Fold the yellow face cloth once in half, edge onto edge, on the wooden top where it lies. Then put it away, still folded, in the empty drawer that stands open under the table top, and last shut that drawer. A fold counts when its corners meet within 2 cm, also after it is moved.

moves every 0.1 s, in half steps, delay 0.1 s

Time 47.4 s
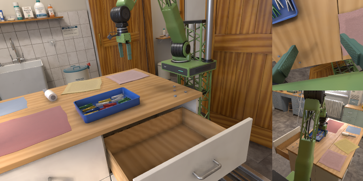C522 R479555530500600500452500587104e538415593

hold
R491504506
R475508517500502500500
R455514531498506498500
R443516542498506498500
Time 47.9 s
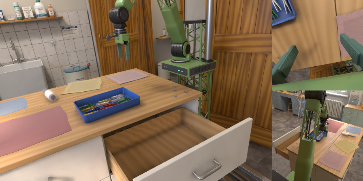C522 R475556532500600500453500588104e536416593

R432520548498506500500
R424522551498508500500
R419524556498508498500
R417526557498508498500
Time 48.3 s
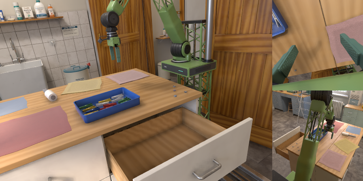C522 R459561543501600498458503591104e527418597

R419524556496508501500
R419524556496508501500
R419524556498508500500
R419526556498508500500
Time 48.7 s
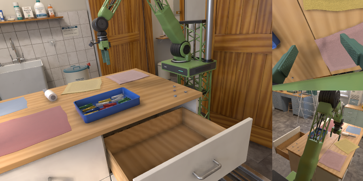C522 R441566555502600495463505593104e514423601

R419524556498508500500
R419524556498508500500
R419524555498508498500
R419524556498508498500
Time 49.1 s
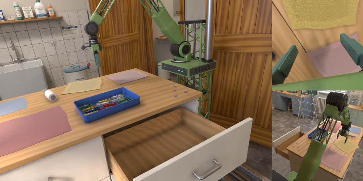C522 R423572567502600493469507595104e500429606

R420524558498508500500
R419526556496508501500
R419524555496510501500
R419524556498508500500
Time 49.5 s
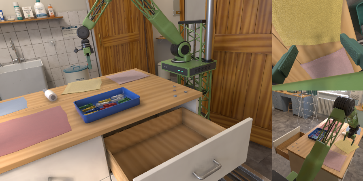C522 R405577580503599490475510596104e487437613

R427522553498508500500
R432522548498508500500
R444518537498506500500
R457514529
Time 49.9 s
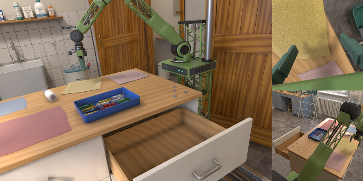C522 R389582591502599489481512598104e475445619

R475508519500502500500
R491502508
R498498500
hold
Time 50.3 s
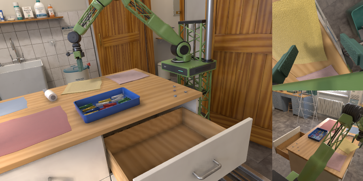C522 R384583594503599488482512598104e471449622

R500500500500500500481
R502512500
R504530499500500500460
R506550497500502500460
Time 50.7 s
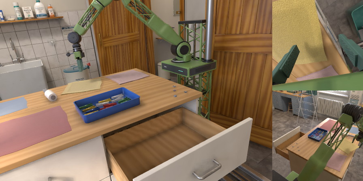C522 R384585594502599488482512598091e470449621

R507560497500502500460
R508562498500500500463
R506556499500500500475
R504548499
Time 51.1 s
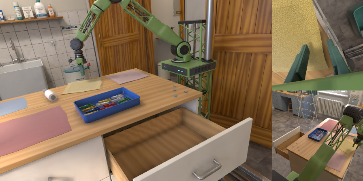C522 R386598593502599488483512598034e466454620

R502542498
R502532500
R502528500
R500520500
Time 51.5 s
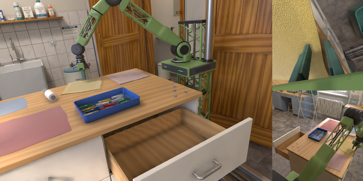C522 R386606593502599488483512598031e462459619

R500508500
hold
R500504500
R500504500498502500493
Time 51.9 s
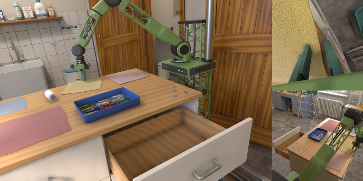C522 R386608593502599488483512598030e461460618

R500504498
R501504494500500500489
R500504490
R500504490500500500492
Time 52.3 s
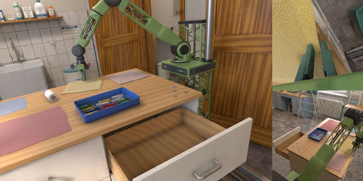C522 R386608592502599488484512598016e461460618

R502504491
R502504491500500500494
R500504492500500500495
R501508494
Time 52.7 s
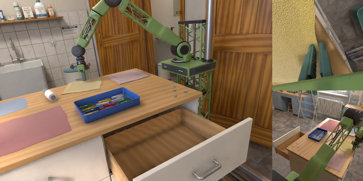C522 R387608591502599488484512598004e461460617

hold
R500506498
R500502498504500501500
R500496498513500504500
R501490496521500504500
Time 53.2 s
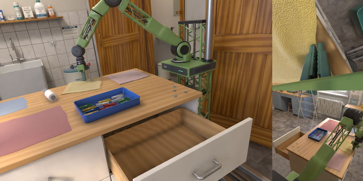C522 R387608590502599489484511598004e461460616

R501484496525500503500
R500480498529500504500
R500478498531500504500
R501476496531500504500
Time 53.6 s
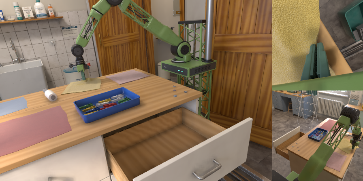C522 R387605590499600507484493598003e464459609

R500476492531500504500
R502476487530500506500
R503478485530500506500
R503478485531500504500
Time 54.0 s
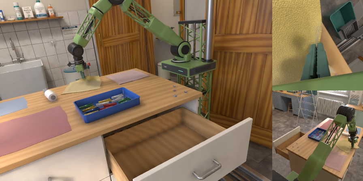C522 R387600588495595529485470594003e467459600

R502480481531500504500
R503482475531500504500
R504484471531500504500
R504494458527500505500
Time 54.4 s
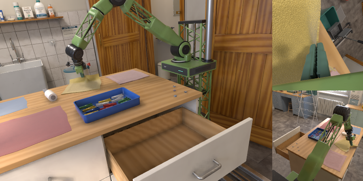C522 R388595584492586550486449585003e469462589

R508502447521500502500
R511506433513500502500
R511518422
R512520416
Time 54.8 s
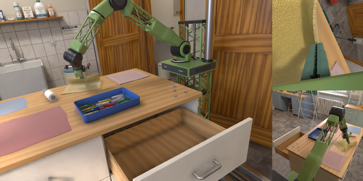C522 R390595572490577563488436576003e470470576

R512520416
R514518414496500499500
R513514412494500499500
R514512416492500500500
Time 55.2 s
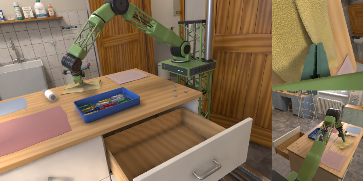C522 R393599553490577563487436576003e472477565

R513514420492498500500
R510512435492500500500
R508514447493500497500
R504510469496500499500
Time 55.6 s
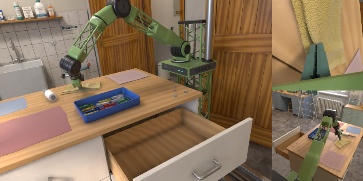C522 R396602536490581558487441580003e474481557

hold
R500500498498500500500
hold
R500500500
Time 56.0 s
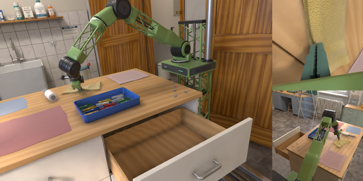C522 R396603532490582557487443581003e475483555

R500496500500500500522
R501492494
R502490489500500500524
R502490489
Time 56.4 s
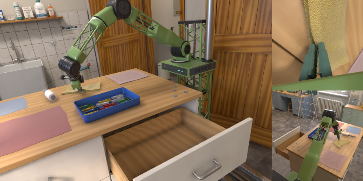C522 R396602531490582556487443581013e475483555

R502486491
R501470485
R502456481500502500500
R499452484498508502500
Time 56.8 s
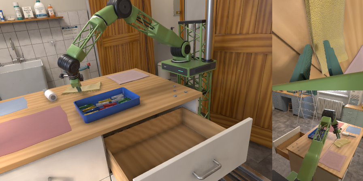C522 R397598529490582556487443581028e476481554

R496460489494516503500
R497472494491526506503
R498482498489532508504
R498486498487534509500
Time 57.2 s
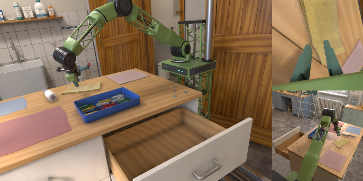C522 R397590526495584554498446584028e477479556

R498488498487534509500
R496488501487532509500
R496486501488534511503
R496486501487534509500
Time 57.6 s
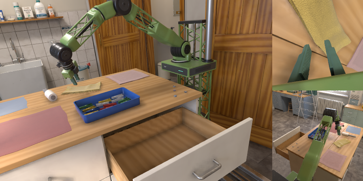C522 R396587526502589546523455586032e476477559

R496488501487534509500
R494488503487534509500
R494486503487532509504
R494486501487532509500
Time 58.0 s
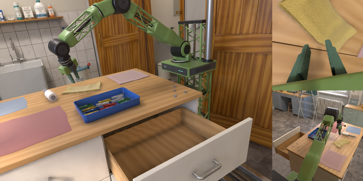C522 R395584526507593536548465580035e475474564

R494486501487534509500
R494486501487534509500
R494488501487534509503
R496488503487534509500
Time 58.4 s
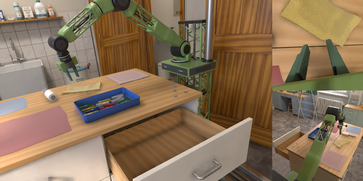C522 R394581526508596525570476568039e474470569

R494486503487534509500
R494486501487532509500
R494488501489532508503
R494486501488534511500
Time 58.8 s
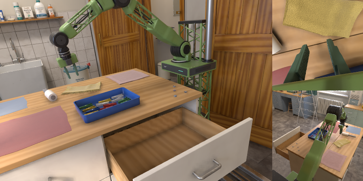C522 R392578527507599514586487549042e475465574

R492486502488532511500
R494488503489530508500
R494490501491526506500
R498490500493520505500
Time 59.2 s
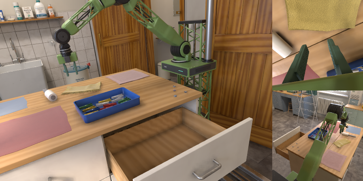C522 R391575527502600505596496527045e477460579

R498494502494514503503
R498498500
hold
hold
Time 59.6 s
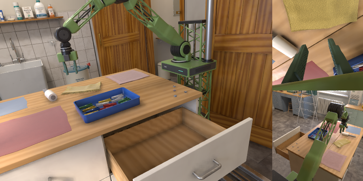C522 R390574527500600500599500516048e478458581

hold
hold
hold
R513508504500508502500
R528518507501516504500
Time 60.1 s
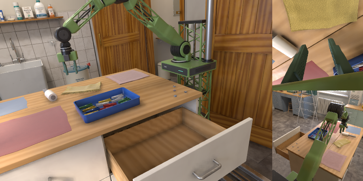C522 R391574527500600500599500516048e478458581

R542524508501522506500
R549530509502526508500
R557534511502530508500
R562538512502534508500
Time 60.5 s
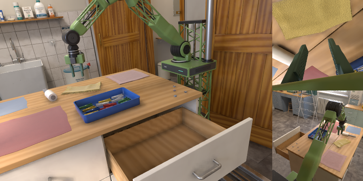C522 R400580529495600501600505498048e483453581

R563538512502534508500
R563540512502534508500
R563540512502534508500
R562538512502534508500
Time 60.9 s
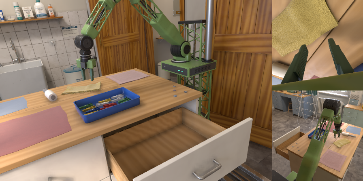C522 R414589532490599504595511472048e490448579

R555534512501530506500
R547532509501524504500
R526540507500514502500
R507550503
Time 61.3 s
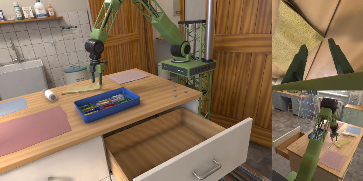C522 R425596535486599507587515453048e494446576

R500550500502502500500
R500536500
R500522500
R498514500
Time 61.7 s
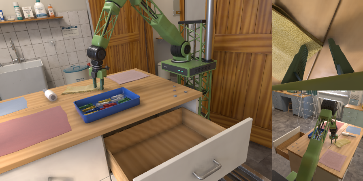C522 R426606535486599508586516452048e491451573

R500508500
hold
hold
hold
R494508503500500500491
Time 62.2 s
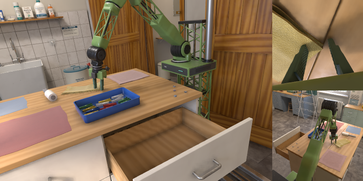C522 R426606535487599507586515452047e490452573

R491510504500500502481
R487512507
R487510507500500502478
R489508506
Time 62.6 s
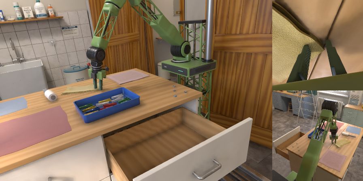C522 R424607536486599507586515452029e489453573

R491508506500498500490
R489508506
R491508506502500500494
R493508503502500500495
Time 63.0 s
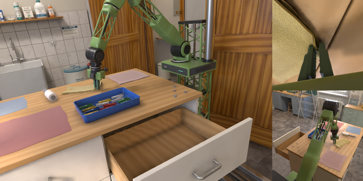C522 R422608537486599507587516452009e487454574

R494510503
hold
R498506500498500498500
R498494500497500494500
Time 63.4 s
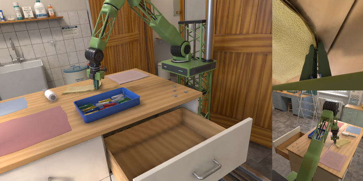C522 R421608538486599508586516453005e487454574

R496480501494500491500
R496466501491500487500
R496458503491500485500
R496458503493500487500
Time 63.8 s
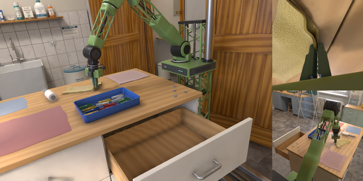C522 R420604538492600504587509452005e487452577

R496466501494500489500
R498480500
hold
hold
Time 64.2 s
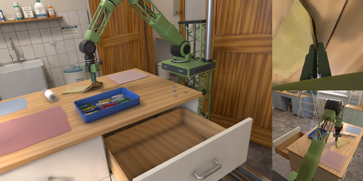C522 R420597538499600500588500452005e487450582

hold
R495482505501498496500
R487460509502494491500
R480440514506492489500
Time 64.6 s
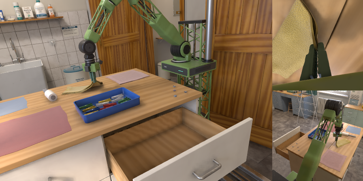C522 R419595539501600501588500452005e487449582

R478430514508490486500
R473420518507488484500
R469414520507486482500
R468412523506486480500
